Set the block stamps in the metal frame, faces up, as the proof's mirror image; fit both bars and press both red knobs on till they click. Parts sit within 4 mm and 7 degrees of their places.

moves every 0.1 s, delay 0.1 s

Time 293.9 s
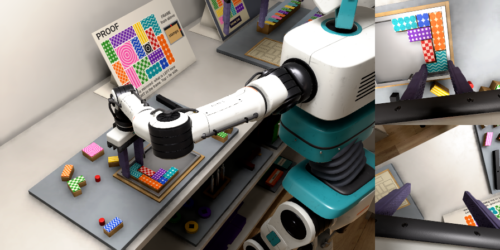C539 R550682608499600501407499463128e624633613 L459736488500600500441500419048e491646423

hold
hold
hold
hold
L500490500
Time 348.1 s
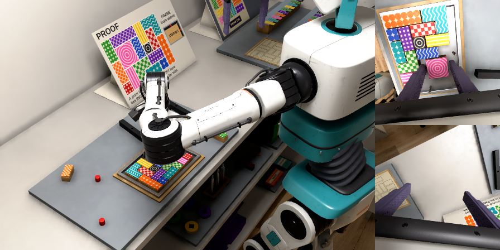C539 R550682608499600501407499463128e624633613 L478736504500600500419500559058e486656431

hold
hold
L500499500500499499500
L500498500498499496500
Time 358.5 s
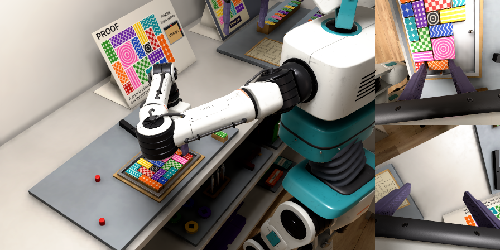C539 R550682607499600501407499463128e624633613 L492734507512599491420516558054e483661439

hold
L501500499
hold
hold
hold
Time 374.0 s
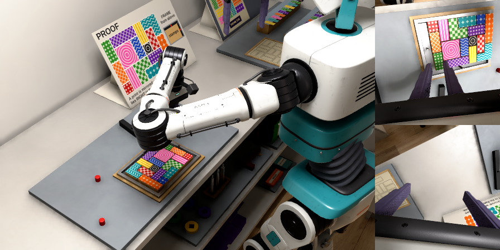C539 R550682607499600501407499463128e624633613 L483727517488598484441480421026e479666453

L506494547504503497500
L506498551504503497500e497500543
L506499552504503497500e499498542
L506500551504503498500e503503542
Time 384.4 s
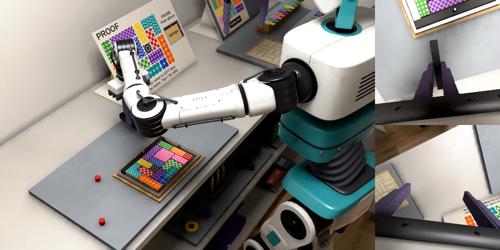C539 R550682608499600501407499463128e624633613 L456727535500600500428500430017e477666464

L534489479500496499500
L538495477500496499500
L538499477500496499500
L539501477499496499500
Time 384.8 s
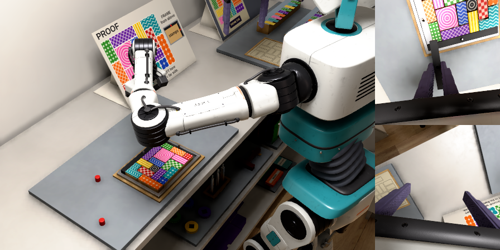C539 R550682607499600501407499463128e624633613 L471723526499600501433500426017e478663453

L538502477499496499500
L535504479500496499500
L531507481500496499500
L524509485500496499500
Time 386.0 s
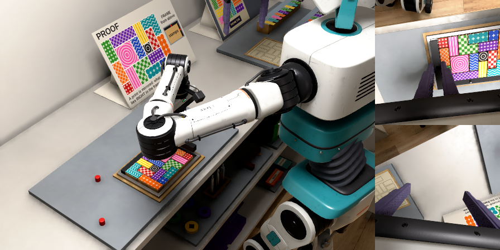C539 R550682607499600501407499463128e624633613 L493727512500600499441500419017e483660438

L500505500
L500506500
L499509500
L499511500
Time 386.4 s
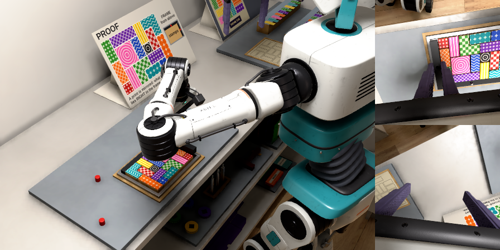C539 R550682607499600501407499463128e624633613 L493730512500600500441500419017e483660437

L500509500
L500506500
L499503500
hold
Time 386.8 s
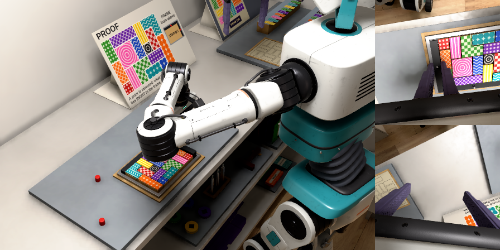C539 R550682608499600501407499463128e624633613 L493733512500600500441500419017e483661437

hold
L500500500500500501510
L500500500500500501506
hold
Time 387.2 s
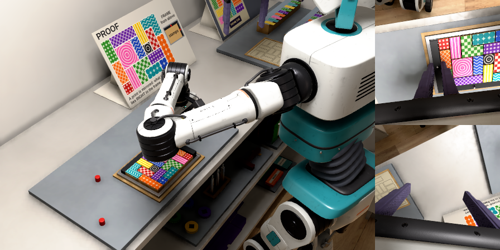C539 R550682608499600501407499463128e624633613 L493733512500600500441500419017e483661438

hold
hold
hold
hold
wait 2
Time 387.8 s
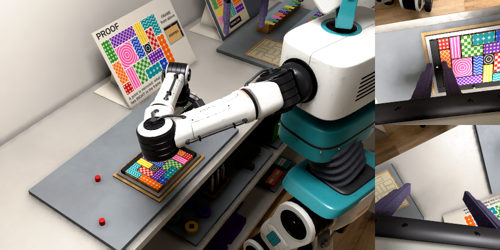C539 R550682608499600501407499463128e624633613 L493733512500600500441500419023e483661438

hold
L500490500
L498481499500500500505
L488480494
L477484488
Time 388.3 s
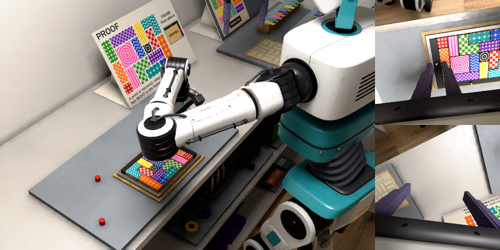C539 R550682608499600501407499463128e624633613 L492728512499600501441500419023e483660437

L465489482
L456495478500499500500
L453499476
L453500476
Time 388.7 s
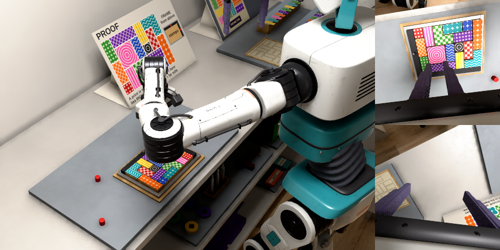C539 R550682607499600501407499463128e624633613 L475724503500600501442500419028e487654430

L453500476499499500500
L453500476
L453500476
L454501476
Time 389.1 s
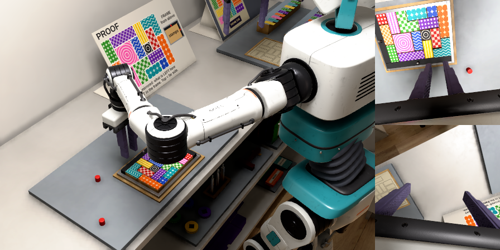C539 R550682608499600501407499463128e624633613 L454724493501600500443501418028e489652427

L458506479
L463511482
L471514486
L481515491
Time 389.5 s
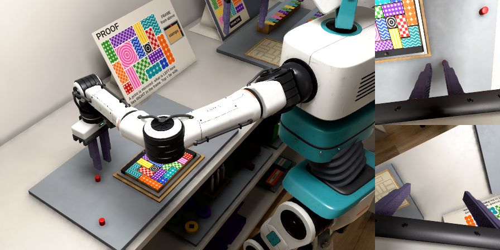C539 R550682608499600501407499463128e624633613 L436727484501600500443501418028e487654429

L491510496500499501500
L497503499
hold
L500500500
L500502500
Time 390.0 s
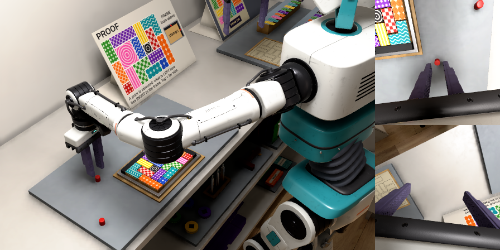C539 R550682608499600501407499463128e624633613 L432731482500600500443500418028e486655431

L500509500
L500516500
L500518500
L500516500500500501479
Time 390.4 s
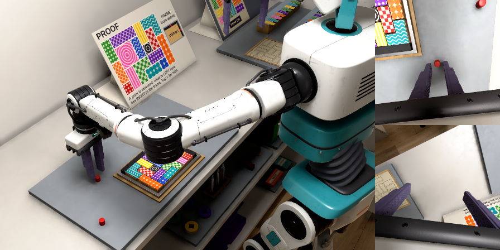C539 R550682608499600501407499463128e624633613 L432734482500600500443500418028e486656431

L500510501
hold
L500501500
hold
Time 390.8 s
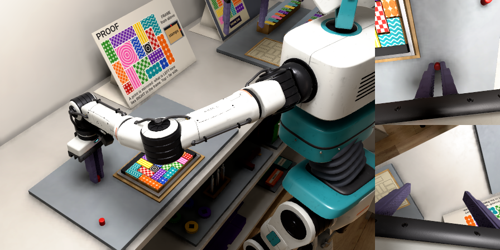C539 R550682607499600501407499463128e624633613 L432739482499600500443500418015e486657431

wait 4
L500487500
L502474501
L509471506
L518476513
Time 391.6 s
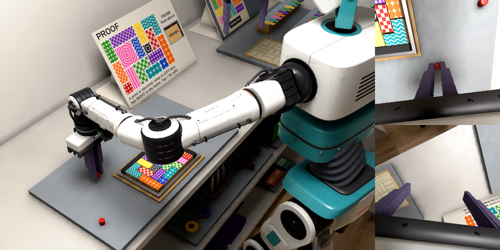C539 R550682607499600501407499463128e624633613 L433733482499600500443500418015e486655430

L528484520
L535491525
L539496528
L540500528
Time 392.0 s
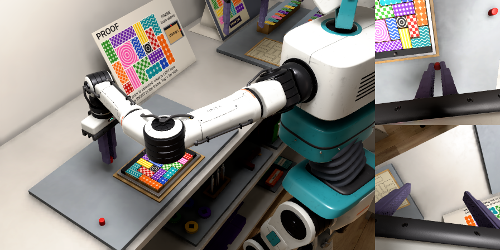C539 R550682607499600501407499463128e624633613 L444726490498600500443499418015e487653428

L536504526
L532506523
L525509518
L517510512
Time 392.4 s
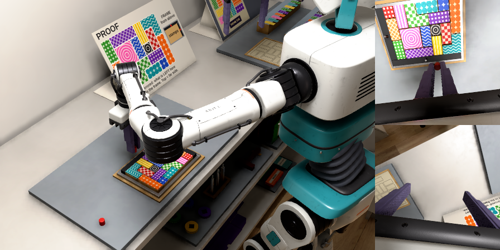C539 R550682608499600501407499463128e624633613 L461727502499600500443499418015e486656431

L509506506
L503502502
hold
hold
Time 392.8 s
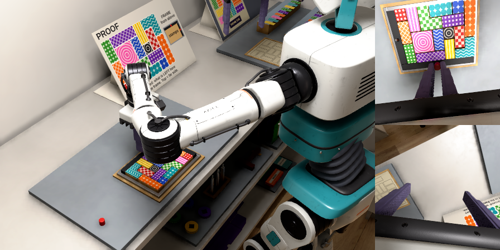C539 R550682607499600501407499463128e624633613 L466729505499600500443500418015e485657433

L499501500
L499502500500500499500
L499504500
L500505500
L500506500
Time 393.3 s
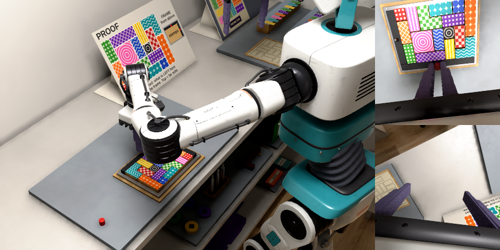C539 R550682607499600501407499463128e624633613 L465730505500600500443500418015e485658433

L500506500
hold
hold
L500504500
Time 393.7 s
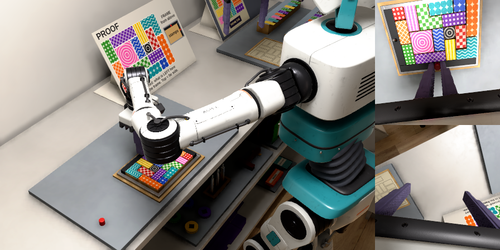C539 R550682608499600501407499463128e624633613 L465732505500600500443500418015e485658433

L500506500
L500508499
L500509499
L500509499
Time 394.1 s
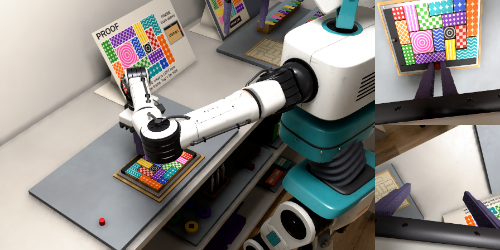C539 R551682607499600501407499463128e624633613 L465733505500600501443500418015e485658433

hold
hold
L500503499
L500498499
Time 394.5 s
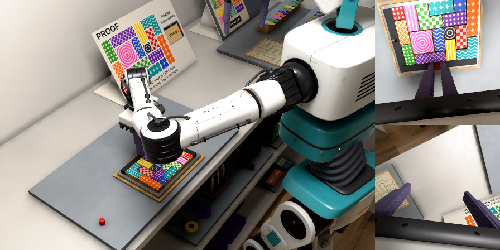C539 R551682607499600501407499463128e624633613 L465733505500600501443500418015e485658433

L500497499
hold
hold
hold
L499498500
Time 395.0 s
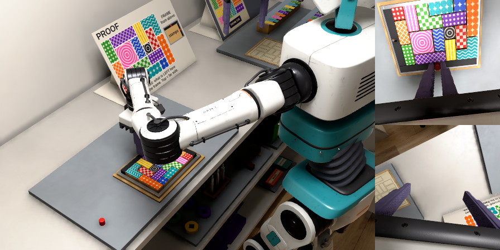C539 R550682608499600501407499463128e624633613 L465733505500600500443500418015e485658433

L499500500499500500511
hold
L500500500500500501500
hold
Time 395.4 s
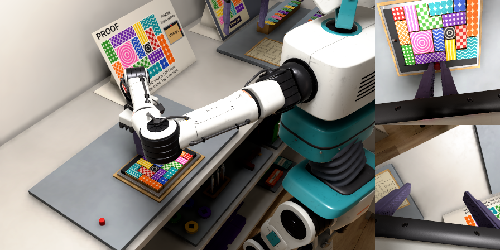C539 R550682607499600501407499463128e624633613 L465733505500600500443500418015e485658433

L500500500
hold
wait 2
L500490500
L500481498500500500503
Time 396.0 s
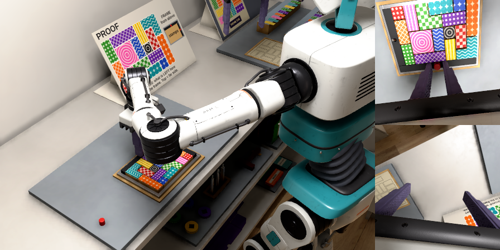C539 R550682607499600501407499463128e624633613 L465733505500600500443500418026e485658433

L497479490
L493482480
L488486469
L486491461
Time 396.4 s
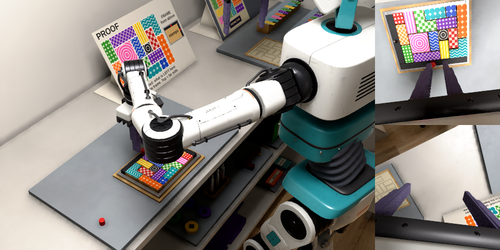C539 R550682608499600501407499463128e624633613 L464724501499600500443500418029e487654429

L485496457500499499500
L484500456e519481479
L484501456
L484500457
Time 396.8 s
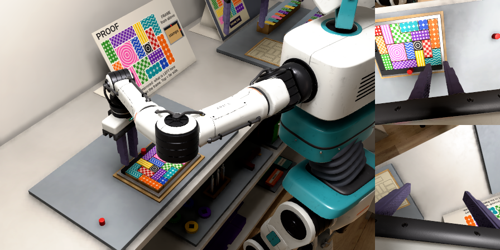C539 R550682608499600501407499463128e624633613 L457722482500600500444500417029e495644419

L484500456
L484500456
L484501457499499501500
L484503458
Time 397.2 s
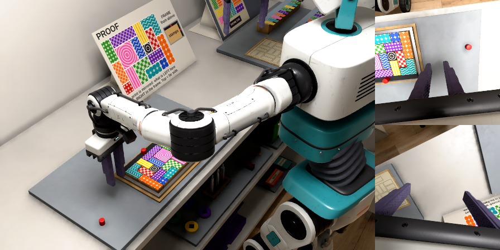C539 R550682608499600501407499463128e624633613 L449722463500600500444501417029e502637413

L486509462500499500500
L488515468
L491517477
L495516485
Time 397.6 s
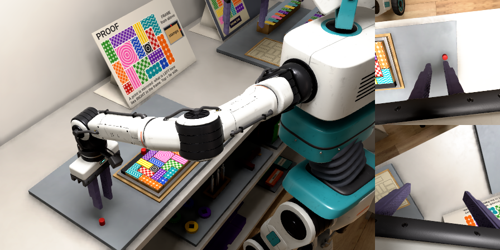C539 R550682607499600501407499463128e624633613 L443726446500600501445501416029e505636411

L498510493
hold
L500500500
hold
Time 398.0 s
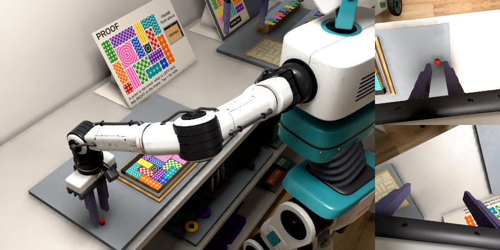C539 R550682608499600501407499463128e624633613 L441731442500600500445500416029e504636411

L500501500
L500508500
L500516500
L500519500
L499517500
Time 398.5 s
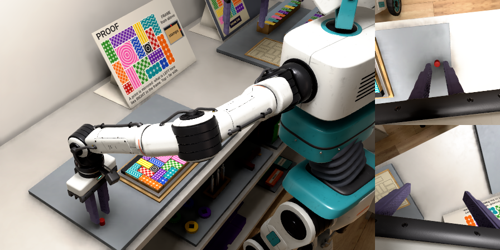C539 R550682608499600501407499463128e624633613 L441734442500600500445500416029e503637412

L499509500
hold
hold
L500500500500500500479
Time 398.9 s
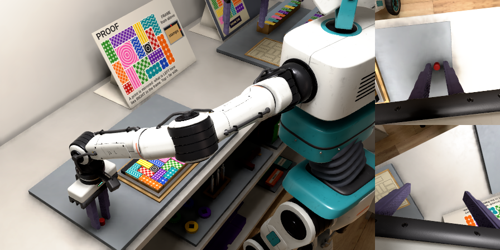C539 R550682608499600501407499463128e624633613 L441739442500600500445500416029e502638413

L500501500
hold
hold
hold
hold
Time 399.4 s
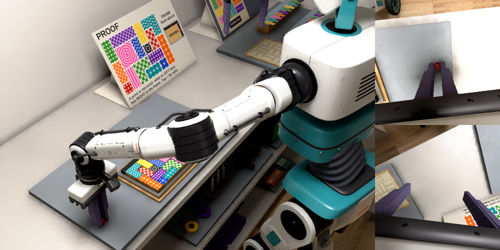C539 R550682608499600501407499463128e624633613 L441739442500600500445500416015e502639413

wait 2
L500487500
L501473501e509496493
L505468507
L511470514
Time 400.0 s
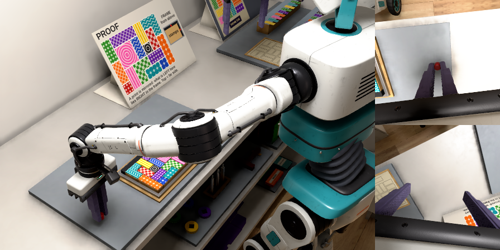C539 R550682607499600501407499463128e624633613 L441731443500600500445500416015e504637411

L519477526
L526485537
L529493541
L530498542
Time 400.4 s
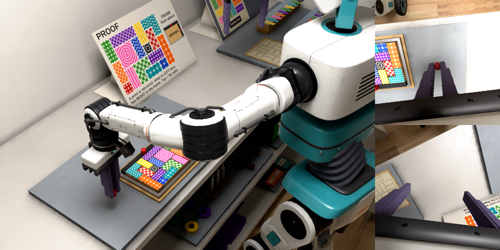C539 R550682608499600501407499463128e624633613 L451722456499600500445499416015e507634409

L530500543
L531500543
L531501544
L531501543500500500500
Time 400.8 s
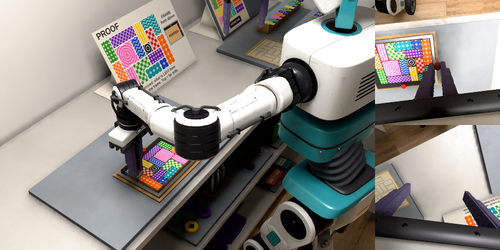C539 R550682607499600501407499463128e624633613 L465722474500600500445499416015e504636412

L531500543
L530500543
L530501543
L530502542
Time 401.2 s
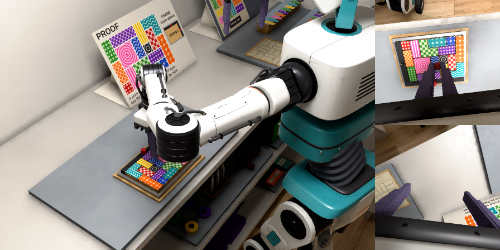C539 R550682607499600501407499463128e624633613 L479722494499600499445499416015e495644419

L527507539
L523512533
L517515524
L512516515
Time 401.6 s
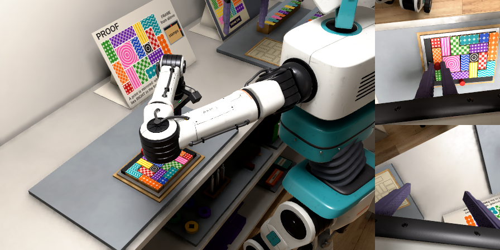C539 R550682608499600501407499463128e624633613 L490726509500600499445499416015e485658434

L506510508
hold
hold
hold
hold
